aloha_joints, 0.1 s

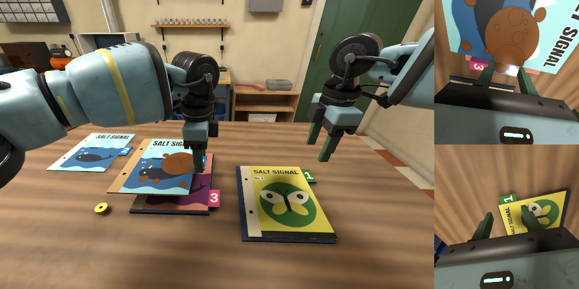R joints 152 48 -106 90 -73 94 -41, 564 -305 99, 1 0 -100, -99 16 -1, 60. L joints 142 2 -97 62 -73 92 140, 589 -14 70, 0 0 -100, 99 -16 0, 49. Torso joints 272. Base. Head -7 34. Camera 242 -12 351, 82 -11 -56, -13 -99 0
[2.475, 0.038, -1.697, 1.088, -1.270, 1.607, 2.449, 0.45, 2.661, 0.834, -1.848, 1.562, -1.269, 1.644, -0.712, 0.55, 0.272, 0.000, 0.000, 0.000, -0.129, 0.595]

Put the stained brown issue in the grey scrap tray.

[2.477, 0.039, -1.697, 1.090, -1.271, 1.608, 2.450, 0.36, 2.661, 0.833, -1.848, 1.562, -1.269, 1.644, -0.711, 0.55, 0.272, 0.004, 0.022, -0.001, -0.129, 0.595]
